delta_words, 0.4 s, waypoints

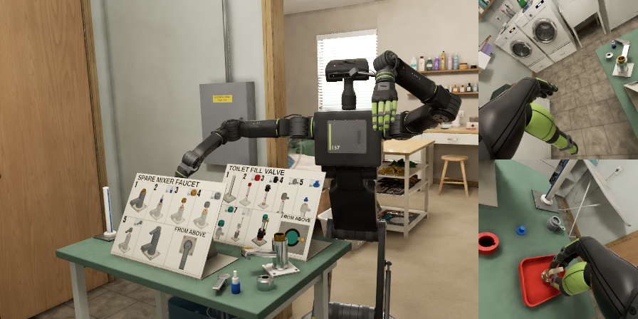R -317 508 1882, 0 100 0, -97 0 -23, 8, tips 16 35 124, 24 58 126, 6 58 125, -10 43 56, -22 41 51. L 434 151 1433, 0 100 0, 35 0 93, 96, tips 15 12 123, 21 -106 124, 4 -106 125, -13 -107 122, -28 -104 102. Base. Camera 572, -1 16 99, 100 5 0

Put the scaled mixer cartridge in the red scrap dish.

R down 14 near 1 tipaway 0 close 8t501510496i499495498m500494498r500500500l500500500 L right 0 tipaway 0 B500500500
